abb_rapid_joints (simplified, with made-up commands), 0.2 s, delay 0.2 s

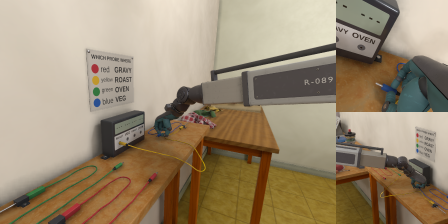R joints 0 79 127 10 -43 -3, 752 51 11, -1 14 -99, 100 2 -1, 0, tips 18 36 104, 19 57 104, 7 33 80, -8 30 72, -16 31 63. Torso joints 708. Base. Camera 180 510 293, 74 -64 -22, -65 -76 3
MoveAbsJ [-0.4,78.6,126.7,10.4,-42.6,-3.5], v10, fine, tool0;
g_MoveTo 0.0;
Set_thumb [18.2,36.5,104.0];
Set_index [19.1,56.7,103.6];
Set_middle [6.7,32.6,80.0];
Set_ring [-8.3,29.8,72.4];
Set_little [-16.3,30.7,62.9];
Set_torso [708.0];
Set_base [0.0,0.0,0.0];

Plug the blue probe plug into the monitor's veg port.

MoveAbsJ [-4.8,80.9,105.6,-2.4,-46.3,20.5], v500, fine, tool0;
g_MoveTo 0.5;
Set_thumb [18.1,41.7,101.0];
Set_index [20.3,50.3,100.2];
Set_middle [6.7,31.2,73.6];
Set_ring [-8.2,28.2,66.3];
Set_little [-16.3,29.7,58.9];
Set_base [-0.1,-0.1,0.0];
